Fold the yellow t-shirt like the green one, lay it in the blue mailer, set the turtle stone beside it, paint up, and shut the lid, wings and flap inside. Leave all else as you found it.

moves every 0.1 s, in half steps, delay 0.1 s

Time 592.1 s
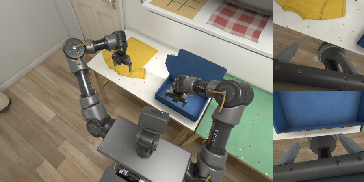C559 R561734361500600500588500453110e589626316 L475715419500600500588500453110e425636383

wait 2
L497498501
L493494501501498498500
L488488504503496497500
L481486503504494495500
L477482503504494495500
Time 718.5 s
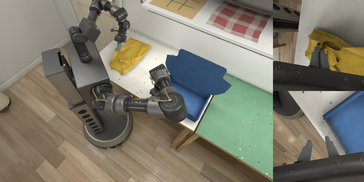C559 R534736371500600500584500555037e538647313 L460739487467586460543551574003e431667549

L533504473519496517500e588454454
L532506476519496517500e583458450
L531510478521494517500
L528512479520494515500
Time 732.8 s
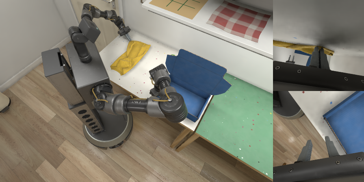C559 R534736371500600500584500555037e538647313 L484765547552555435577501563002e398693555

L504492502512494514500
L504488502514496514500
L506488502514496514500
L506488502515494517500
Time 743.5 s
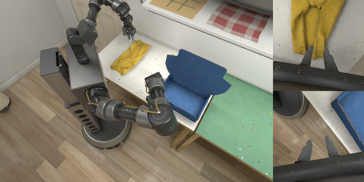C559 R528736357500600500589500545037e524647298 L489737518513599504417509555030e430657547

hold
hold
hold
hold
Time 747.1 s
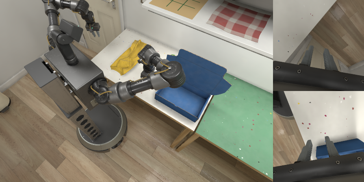C559 R516736414500600500553500585037e543647360 L399737531510599510401509505030e337657528

B494500534
L503498499 B497500517
R503502497 L504498500
R503502497 L506500500
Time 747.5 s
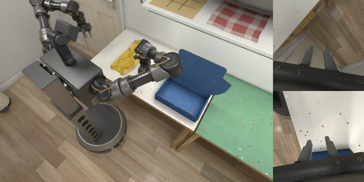C559 R513736418500600500549500587037e543647368 L392737530509599511400509500030e326657522

hold
hold
L500500500
R494502504500494500500 L506502492500502500500
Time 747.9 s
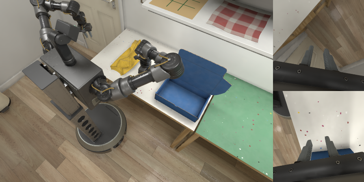C559 R513736418500600500549500587037e543647368 L392737530509599511400509500030e327657522

R491504507502490501500 L513502484498504499500
R489506511504486502500 L517504479498506499500
R486504512504484502500 L520506478498508499500
R484504513504482500500 L521506474499510497500
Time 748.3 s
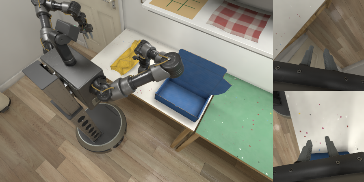C559 R511737420499600502541499591037e543648370 L396738526510599510401509504030e330656523

R481506514504482500500 L523504475497508497500
R480506516504482502500 L524504473497508497500
R480506516504480502500 L526506469496510498500
R480508516504478502500 L528508468498512499500
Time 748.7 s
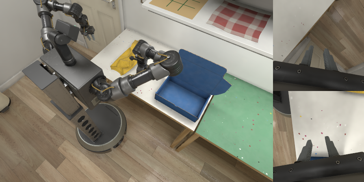C559 R507738423498600504529496596037e543649373 L401739521512599507401511511030e334656524

R478508517504476500500 L529506467496510498500
R477508519506476500500 L531506463497510497500e532488502
R477508519506476502500 L530508465497512497500
R477508519506474502500 L532508464497512497500
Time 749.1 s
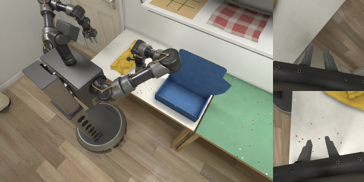C559 R502740427496600508509493599037e543650378 L408741513514599504403513519030e341654525

R476508520506474500497 L533508462497512497500
R474508520506474500500 L533508462496512498500
R474508522504474500500e494498526 L533508462496512498500
R474508520504474502500 L533506462497512497500
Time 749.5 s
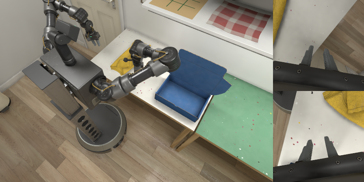C559 R497742431494599510490489599034e542651383 L415743505516599501405515527030e349654526

R474508520506472502500 L534508460497514497500
R474508520506472502500 L534508460497514497500
R474510520506472500500 L534508460497512497500
R474510520506474500500 L533508462495512496500
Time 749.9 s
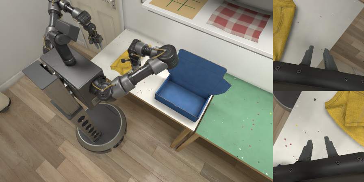C559 R492744435491599513471485594034e541653388 L422744497518598497408518536030e359654527

R474508520506474500500 L534508460494512498500e545498497
R474508522506474502500 L533508462496512498500
R474508520506474502500 L533506462497512497500
R475508518506474502500 L531506463497512497500
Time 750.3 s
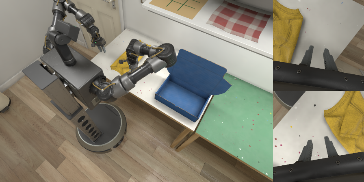C559 R487746439488598514456482588034e539655393 L428746490519598494411520542030e368654526

R475508518506474500500 L530508465497512497503
R477508519504476500500 L530508465497512497500
R478508517504476500500 L530506465497512497500
R478506517504478502500e494506519 L527506466496510498500
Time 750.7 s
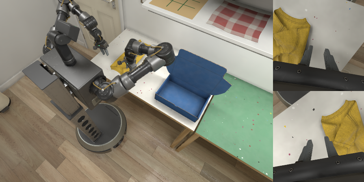C559 R481747443485598515439479576034e538657398 L435748482520597489416523550033e377656526

R479506515506480502500e493504517 L526506468498510499500
R481506514504480502500 L525506471499510497500
R482506512504480500500 L524506473497508497500
R482506512504482502500 L521504474496508498500
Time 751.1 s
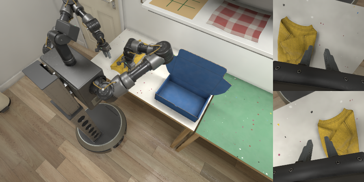C559 R478749446482597516430476568034e537659401 L440749476521597487420524554033e384657524

R484504513504484502500 L519504475498508499500
R486504512504486502500 L518504477499506497500e526498489
R488504508504488500500 L517504481499506497500
R491502505502492501500
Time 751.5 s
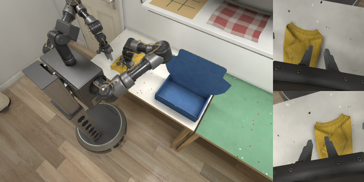C559 R475750448480597516424474559034e536660404 L444750472521597485423526558033e390657523

L502500496
R500500500500500500500
hold
hold
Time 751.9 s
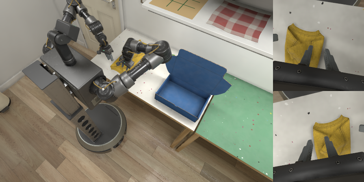C559 R475750448479597516423474558034e536660404 L444750472521597485423526558033e390657522

R500506500498500499497 L500506500
R497512501499500497496 L503514499501500503497
R497520503499500497500 L503520499
R499522502499500497496 L503522499503500503500
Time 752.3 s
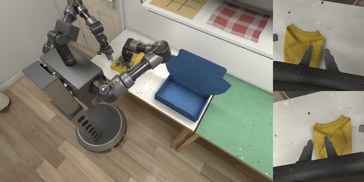C559 R474752449480597515423475558030e535662406 L444752471520597485423525559030e392659522

R499524502497500497500 L501524498
R497526501497500497500 L501526498503500503497
R497528501497500497500 L500526500
R500526500 L502526501503500503500
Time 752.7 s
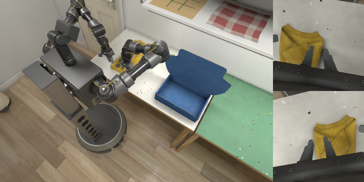C559 R474758449483598513422478559029e534665409 L444758471517598487422522559027e396663522

R500526500499500497500 L500526500
R501524498 L499526497
R500522500 L500522500
R500520500 L500520500
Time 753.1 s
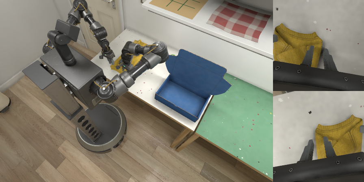C559 R474762449484598513422479559029e533669411 L444763471517598487422521559027e398667522

R498516499 L500516500
R498512499 L500512500
R500508500 L500508500
R500506500e497500503 L500506500
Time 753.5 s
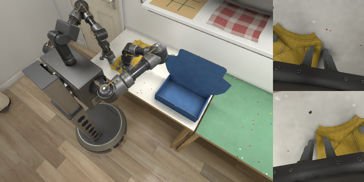C559 R474766449484598513422479559029e533672412 L444766471517598487422521559027e399669522

R500504500
hold
hold
hold
R500500500501500503495 L501500498499500497496
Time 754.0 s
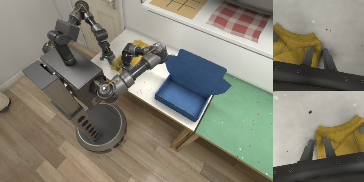C559 R474766449484598513422479559029e533671412 L445766471517598487422521559027e399670522

R499500502503500503491 L501500498497500497493
R497500501503500503500 L501500498497500497500
R497500501503500503496 L503500499497500497489
R497500501504500506500 L503500499496500494500
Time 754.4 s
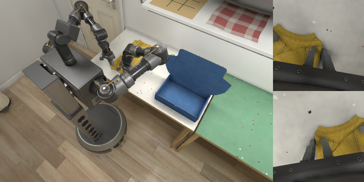C559 R474766449481597515422476558016e534673411 L445766471519597486423524559016e397671523

R497500501504500506496 L503500499496500494496
R497500501505500504500
R497500501503500503497 L501500498497500497497
R497500501502500505500 L501500498495500496500
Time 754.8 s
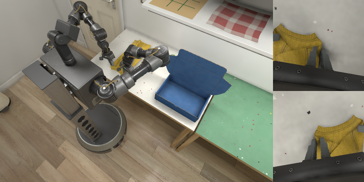C559 R473766449478596517423472558008e536674408 L445766471522596483424528558008e395672525

R497500501502500505497 L501502498496500494497
R499502502505500504500 L503502499498500495500
R499502502505500504500 L503502499497500497500
R497502501502500505500 L502502496495500496500
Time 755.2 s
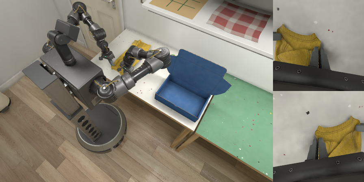C559 R473766450475595520424468557004e538676406 L446766470525595481425532558004e392674526

R497502501502500505500 L501502498
R499502502501500503490 L500502500497500497500
hold
L501502498500500500500
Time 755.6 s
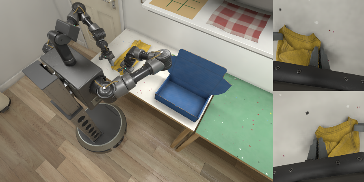C559 R473766450473594521425466557004e539677405 L446766470528594479425535557004e390676527

hold
L500500500
hold
hold
R500486500506506511500 L502486501491494490500e468500510
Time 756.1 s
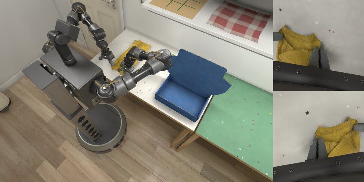C559 R473766450473594521425466557004e539677405 L446766470527594479425534557004e390676527

R501470503512510522500 L502470501482490482500
R503462503515512528500 L502460505477488477500
R502460505515512528500 L504458506477488477500
R505458509515512528500 L505458509477488477500
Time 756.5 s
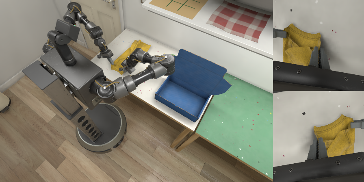C559 R473760450461587530435451558003e547681391 L446760471540587471427550547004e374679532

R508460512513512527500 L507460509477488477500
R510460513508514527500 L508462512477486482500
R511462515506516528500e512510451 L511462515476482486500
R512462518504520528500e513508453 L512462518473480487500
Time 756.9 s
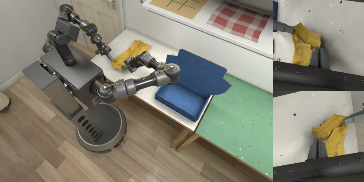C559 R475752453449576540452436559003e551684379 L448752473555575463431566530004e359683533

R513462521502520527500 L512462518472480489500
R513464521498520525500 L513464521473482493500
R516466524496520524500 L516464524474482496500
R520468526495520522500 L518468525473482497500
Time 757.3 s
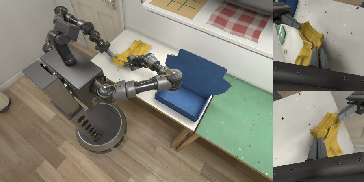C559 R478743458442565549476429566003e552686372 L451743478566562457433575504004e349686533

R519468527493518521500 L518468525475484498500
R521468528492518518500 L519468527476484501500
R520470530490520518500 L520470530477484503500
R522472531487520516500 L522472531475484507500e500486500
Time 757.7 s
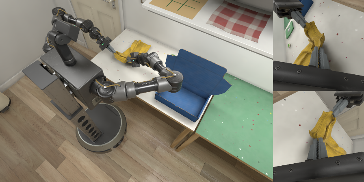C559 R482737464440559554495430572003e553685371 L455737483571554455434573483004e346687533

R523474533485520515500 L523474533475482509500e502484501
R524474536483522515500 L525476534475482513500e507488503
R524478536484524513500 L523478533474482515500
R526478537484526513500 L524478536472482515500
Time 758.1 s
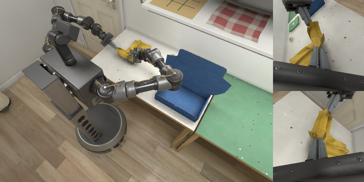C559 R487731471442559556514440579003e552682374 L460731491572552455431562462004e348684533

R526482537482526512500 L524482536473482513500
R527482539482526512500 L528482537473482513500
R529484540482526512500 L527484539474480515500
R529486540484528513500 L527488539473480517500
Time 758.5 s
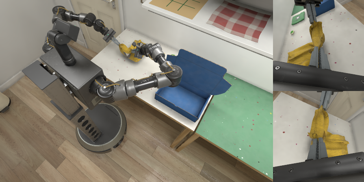C559 R492728478447561558531451581003e551680379 L464728497573550454432548444004e351684533

R527490539485528511500e492486525 L528488537474482515500
R529492540484526513500e491486527 L527490539474482515500e524496499
R529492540484524513500e490488530 L526492541474482515500e524494499
R528494542486524514500e490492528 L529496540477484514500
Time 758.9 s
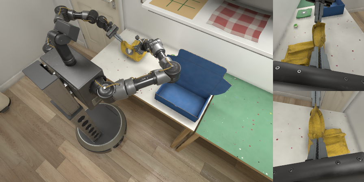C559 R498726486452564560550464579003e549678385 L470726506573550454436528428004e355684533

R528498542486522512500 L529498540479484515500
R531500541488522512500 L529500540479486513500
R531502541489520511500 L527500539479486513500
R529504540489520511500 L528504537479486513500
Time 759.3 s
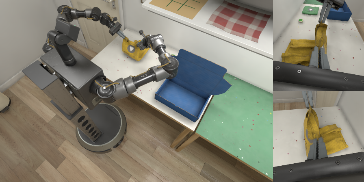C559 R504726495456565561565476572003e546677391 L476726514573550454442510419004e362684533

R527504539489520511500 L527506539481486514500
R526508537488522512500 L526510537482486512500
R528510537488522512500 L526510537482486512500
R526512537489522511500 L524512536481486514500
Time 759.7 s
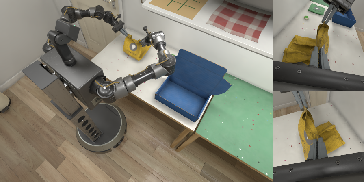C559 R509727503459567562576488564003e543678398 L481727522573550454451493413004e369686533

R524514536489520511500 L524512536481484514500
R525516534491520511500 L523514533479484513500
R525516534490520513500 L524518532479486513500
R523518533490522513500 L524520532481486514500
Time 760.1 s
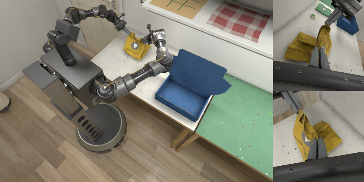C559 R515730510462568562585500552003e540680405 L486730529573551454461475411004e377688532

R522520531488522512500 L522520531481486514500
R521522528489522511500 L518520529481486514500
R519522527490522513500 L517522527481484514500
R517524527490522513500 L518526525483484515500
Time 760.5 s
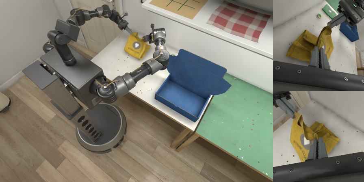C559 R519735517465570562592511538003e536683411 L490734536572552454474460412004e386690530

R516524524491520511500 L517524522484486513500
R509516515495512507500 L510516513490492509500
L502506505
hold
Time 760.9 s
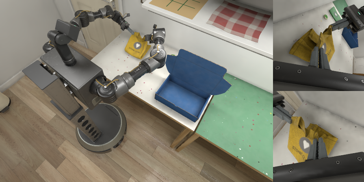C559 R522739521467571562594520527003e533685415 L493739539572553455484450415004e391691528

hold
hold
R502500501
hold
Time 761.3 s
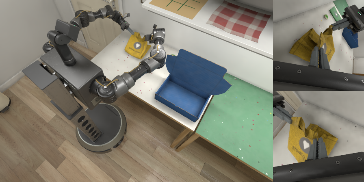C559 R522739521467571563594520527003e533685415 L493739539572553455484450415004e391691528

R505512504496506505500 L504510506494496504500
R512528512494514510500 L508524516487490510500
R517540516492518514500 L510534522484486513500
R518538514490520513500 L509536521481486514500
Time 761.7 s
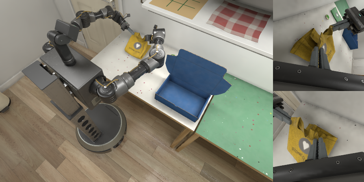C559 R524743523468571562595526519003e530688418 L494742542572554455491443418004e397692525

R514532512490522513500 L506534516481486514500e540516482
R511530509490522513500 L505530513483486515500e538514481
R510530506493520512500 L504528512485486515500e536514480
R508530506493518512500 L504528510486486514500e535518478
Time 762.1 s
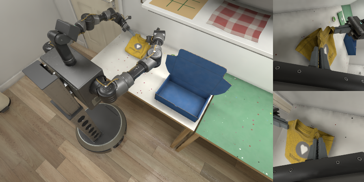C559 R526750525470572562593536503003e527692422 L495749545570555455505433426004e405696521

R507528503493516512500 L503528508486486512500
R506524502494516510500 L500526504486488512500
R502522501494514510500 L498522504489490511500
R500520500494512508500 L499518502490490509500
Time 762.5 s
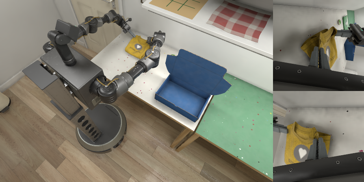C559 R527755526471573562590543491003e524696424 L496754547570557456517427433004e410699517

R502512501496508505500 L502514501493492506500
hold
R501500498499502502500 L500500500499500502500
L498498499
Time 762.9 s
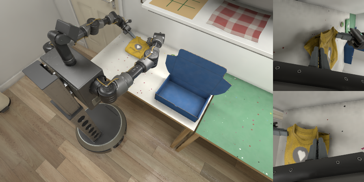C559 R528757526471573561588545487003e523696425 L496756547569557457522426437004e412701516

hold
R500500500
hold
hold
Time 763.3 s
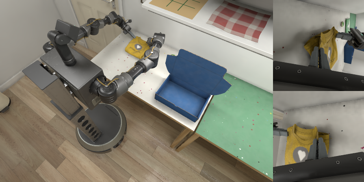C559 R528757526471573562588546487003e523697425 L496756547569558456522426437004e412701516

hold
hold
R500500500500500500510 L500500500500500500506
R500500500500500500506
hold
